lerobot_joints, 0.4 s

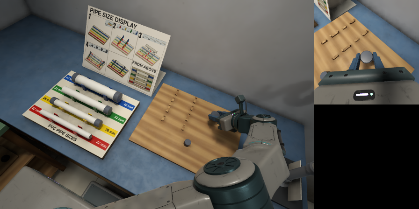R joints 53 66 30 66 19 53 -103, 673 -283 878, 43 52 -74, 78 -62 1, 37. Torso joints 536. Base. Camera 209 -159 1493, 53 17 -83, 43 -90 9
{"j1.pos": 52.8, "j2.pos": 66.0, "j3.pos": 30.2, "j4.pos": 65.6, "j5.pos": 18.7, "j6.pos": 53.1, "j7.pos": -102.8, "grip.pos": 34, "t1.pos": 535.7, "forward.pos": 0.0, "left.pos": 0.0, "turn_left.pos": 0.0}

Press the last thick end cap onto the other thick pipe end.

{"j1.pos": 45.2, "j2.pos": 52.4, "j3.pos": 26.4, "j4.pos": 84.8, "j5.pos": 14.0, "j6.pos": 43.0, "j7.pos": -96.5, "grip.pos": 0, "t1.pos": 535.6, "forward.pos": 0.0, "left.pos": 0.0, "turn_left.pos": 0.0}
